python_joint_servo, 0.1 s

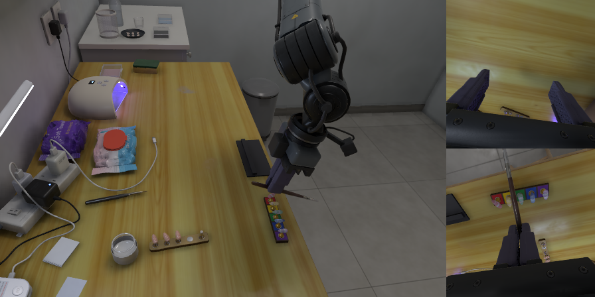R joints 55 49 -96 124 -68 -50 159, 312 -196 107, 23 -1 -97, 4 100 0, 7. L joints -1 3 -14 107 3 -98 12, 434 167 116, 12 0 -99, 0 100 0, 94. Torso joints 497. Base. Camera 512 207 540, -16 -76 -63, -99 16 7
right.servo_j([0.955, 0.851, -1.681, 2.159, -1.190, -0.869, 2.783])
right.gripper.move(0.007)
left.servo_j([-0.020, 0.046, -0.250, 1.862, 0.048, -1.717, 0.206])
left.gripper.move(0.094)
torso.move(0.497)
base.move(0.000, 0.000, 0.000)

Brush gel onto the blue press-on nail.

right.servo_j([0.955, 0.847, -1.681, 2.157, -1.192, -0.869, 2.786])
right.gripper.move(0.008)
left.servo_j([-0.021, 0.046, -0.249, 1.863, 0.048, -1.716, 0.205])
